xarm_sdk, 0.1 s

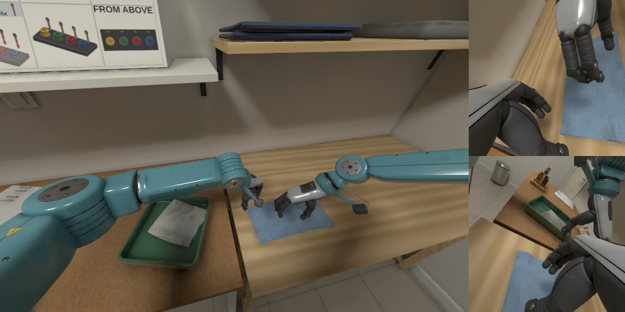R 415 -259 90, -5 9 -99, 34 94 6, 55, tips 15 12 124, 21 82 125, 4 82 126. L 491 -143 96, -5 5 -100, -67 74 7, 56, tips 15 -11 124, 21 -82 125, 4 -82 125. Base. Head -12 38. Camera 178 -18 553, 77 -16 -62, -21 -98 0
right.set_servo_cartesian([414.5, -259.0, 90.1, 176.3, -4.5, 160.2])
right.set_gripper_position(489)
right.move_thumb(15.1, 11.7, 124.2)
right.move_index(20.9, 81.9, 125.4)
right.move_middle(4.2, 81.9, 125.7)
left.set_servo_cartesian([491.4, -143.0, 96.2, 176.0, -0.4, -137.8])
left.set_gripper_position(491)
left.move_thumb(14.8, -11.5, 124.2)
left.move_index(20.7, -82.0, 125.2)
left.move_middle(4.1, -81.9, 125.0)
base.move(0.0, 0.0, 0.0)
head.move(-12.0, 38.1)

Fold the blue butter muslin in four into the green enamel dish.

right.set_servo_cartesian([416.1, -243.5, 85.8, 177.3, -3.9, 164.4])
right.set_gripper_position(487)
right.move_thumb(15.2, 11.9, 124.2)
right.move_index(20.9, 81.4, 125.4)
right.move_middle(4.3, 82.0, 125.7)
left.set_servo_cartesian([495.3, -147.9, 91.5, 177.4, -0.2, -145.8])
left.set_gripper_position(490)
left.move_thumb(14.9, -11.5, 124.2)
left.move_index(20.7, -82.2, 125.2)
left.move_middle(4.2, -81.5, 124.9)
base.move(0.0, -0.2, 0.0)
head.move(-12.1, 38.1)
